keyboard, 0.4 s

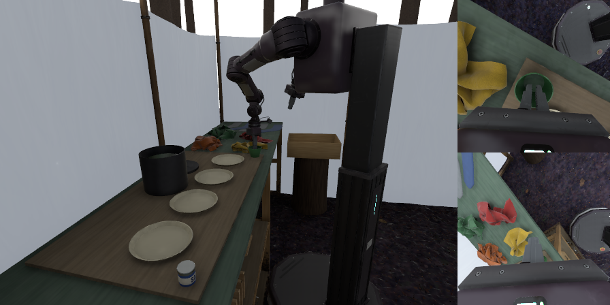R 354 201 1465, -20 95 23, 62 31 -72, 0. L 130 401 1333, 0 100 0, 13 0 -99, 8. Base. Camera 1266, -1 30 95, 100 4 0

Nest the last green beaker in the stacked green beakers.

L> d1 f2 q1 z40
